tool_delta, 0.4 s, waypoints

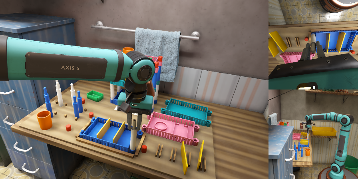R 20 417 490, 0 100 1, -99 0 15, 21. Camera 563, 2 48 88, 100 -5 0

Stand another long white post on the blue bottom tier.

R494508454500500500499
